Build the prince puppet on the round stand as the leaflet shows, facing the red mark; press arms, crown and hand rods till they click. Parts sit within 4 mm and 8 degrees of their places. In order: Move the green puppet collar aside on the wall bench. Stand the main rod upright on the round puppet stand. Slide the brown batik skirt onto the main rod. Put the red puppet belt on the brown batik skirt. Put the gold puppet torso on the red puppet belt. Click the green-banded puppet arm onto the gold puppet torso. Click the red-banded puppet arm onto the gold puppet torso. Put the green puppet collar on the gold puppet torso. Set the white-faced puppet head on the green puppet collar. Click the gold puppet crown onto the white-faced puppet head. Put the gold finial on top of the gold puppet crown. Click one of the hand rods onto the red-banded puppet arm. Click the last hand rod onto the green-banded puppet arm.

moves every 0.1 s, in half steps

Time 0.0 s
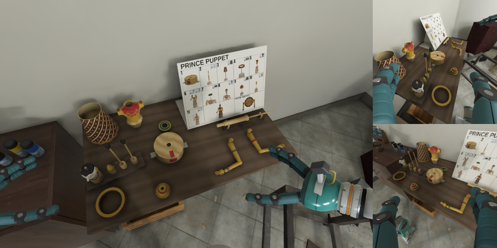C556 R551610289432554549559501581126t500425646i512574647m488574647e587616195 L415609280567541563569499428126t500575645i512426647m488426647e341642209

hold
R500494500e503510508 L500494500e496490496
R500482500e506524524 L500480498e491468489
R502468498502500502500e509522533 L502462498502500502500e489446483
R502454498e511510537 L502448498e491432483
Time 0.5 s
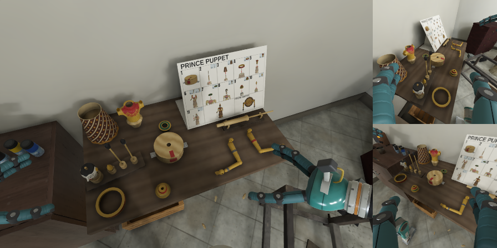C556 R551604288432553550559500581126t500425646i512574647m488574647e588620199 L415602280566540563569500428126t500575645i512426647m488426647e340635208

R500446500e513498539 L502444498e492428483
R500450500500500500500e513490535 L500448500502500500500e496434480
R500458500e510488525 L500456500e502444480
R500460500500500500500e508486523 L500458498e504446480
R500460500e508486525 L500460498e506446477
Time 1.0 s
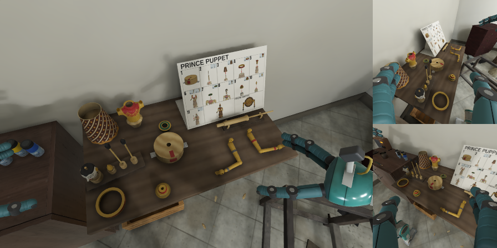C556 R551591288431553550559500581126t500425646i512574647m488574647e591617208 L415588279566540564569501428126t500575645i512426647m488426647e339618203

R500464500e508486527 L500464500e508448475
R500466502e509488533 L500468502e510448473
R498474504498500498500e507492534 L498480502498500498500e513454467
R496490504496500498500e503500532 L498500504496500498500e512472471
Re500504520 L498508504496500498500e505490486
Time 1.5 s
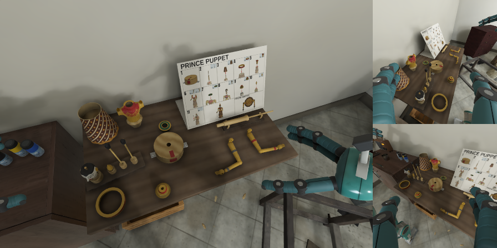C556 R551584288432554549559501581126t500425646i512574647m488574647e593615217 L415584280566541563569499428126t500575645i512426647m488426647e342605195

R498504502
hold
hold
R502498498500500500500
B500499499
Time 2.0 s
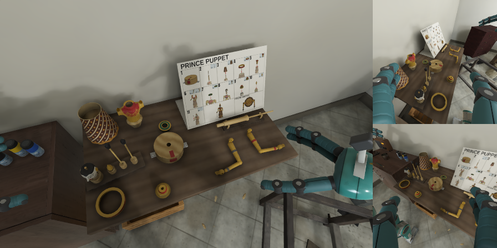C556 R551585288432554549559501581126t500425646i512574647m488574647e593615218 L415584280567541562569498428126t500575645i512426647m488426647e342606195

B501496498
B501492496
B502488494
B503484492
B503481490
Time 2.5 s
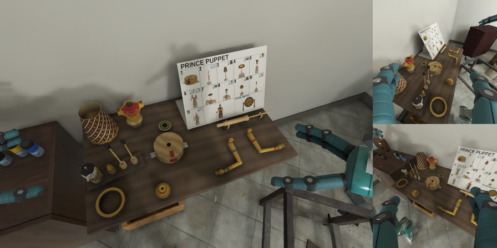C556 R558585290433554551561501579126t500425646i512574647m488574647e597615218 L422584285568541561567498426126t500575645i512426647m488426647e346606200

B503478488
B504475487
B505472486
B505469484
B505467483
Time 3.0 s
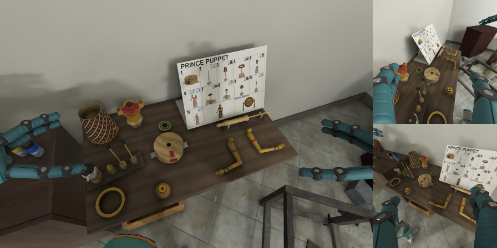C556 R575585295436554554565501576126t500425646i512574647m488574647e610615220 L439584297571541557563498423126t500575645i512426647m488426647e358606215

B505465482
B505464481
B505463481
B506462481
B506462480
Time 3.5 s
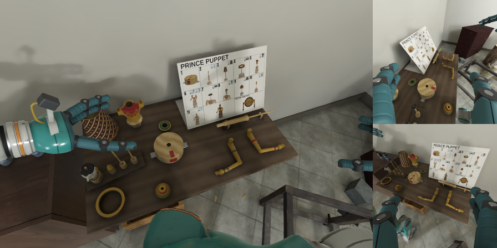C556 R599585299440554559571501571126t500425646i512574647m488574647e628615222 L463584311575541552557498418126t500575645i512426647m488426647e376606235

B506462480
B506462480
B506463480
B505464481
B505465482
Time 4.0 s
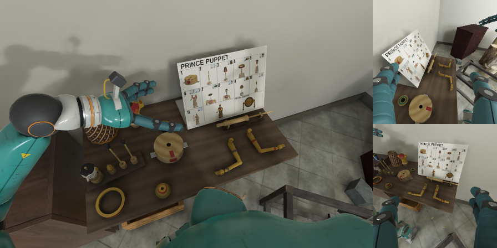C556 R623585301445554563576501565126t500425646i512574647m488574647e646615222 L489584323579541546551498414126t500575645i512426647m488426647e396606254

B505467483
B505470484
B504472486
B504475487
B504478489
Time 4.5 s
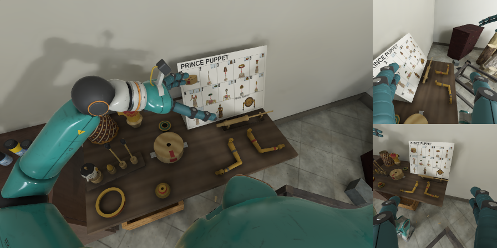C556 R641585301448554566579501561126t500425646i512574647m488574647e661615222 L509584331581541542546499411126t500575645i512426647m488426647e413606268

B503481490
B502485492
B502489494
B501492496
B501495498
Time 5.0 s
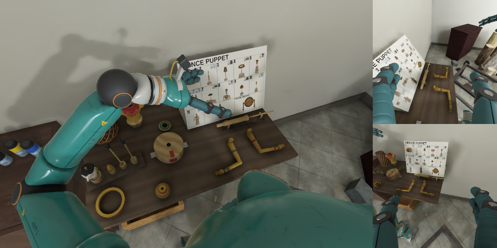C556 R649585301450554567581501559126t500425646i512574647m488574647e668615221 L517584334582541540544498410126t500575645i512426647m488426647e421606274

hold
hold
hold
hold
hold
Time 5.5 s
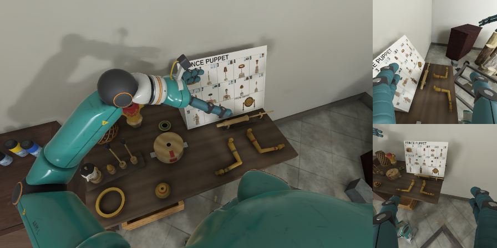C556 R649585301450554567581501559126t500425646i512574647m488574647e668615221 L517584334582541540544499410126t500575645i512426647m488426647e422606275

E502500
E517501
E546501
E580503
E610503
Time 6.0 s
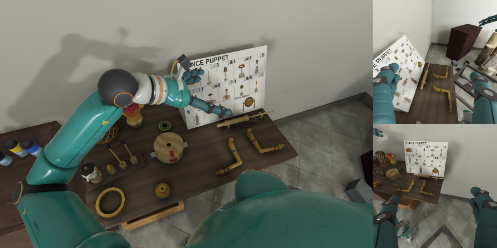C556 R649585301450554567581501559126t500425646i512574647m488574647e668615221 L517584334582541540544498410126t500575645i512426647m488426647e422606275

E627504
E629504
E614504
E585503
hold
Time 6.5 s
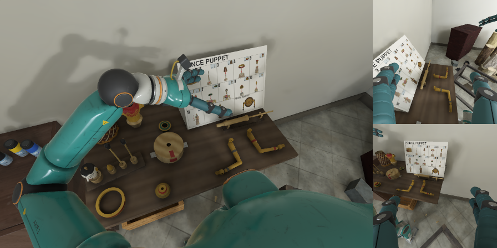C556 R649585301450554567581501559126t500425646i512574647m488574647e668615221 L517584334582541540544498410126t500575645i512426647m488426647e422606275

hold
hold
hold
hold
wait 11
R485508517499500502500t500506500i500494500m500494500 L492514507495498506500t500494500i500506500m500506500
